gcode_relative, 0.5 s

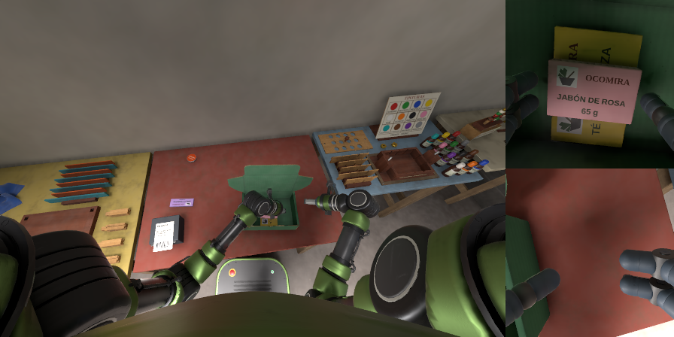R 387 -298 114, 34 -4 -94, -12 -99 1, 47, tips 0 -32 129, 12 31 130, -12 31 130. L 375 -82 37, 17 4 -98, -1 -100 -4, 91, tips 0 55 145, 12 -53 147, -12 -54 147. Base. Camera 100 -2 881, 52 -1 -85, -2 -100 0

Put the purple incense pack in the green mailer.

T1 G91 G1 X0.2 Y-0.5 Z-0.2 A0.0 B0.0 C0.0 S46.4
T2 G91 G1 X0.1 Y40.4 Z63.7 A-0.5 B0.5 C8.3 S65.7
T2 M100 (thumb) 0.0 -13.5 -4.0
T2 M100 (index) 0.0 12.7 -4.0
T2 M100 (middle) 0.0 12.4 -3.5
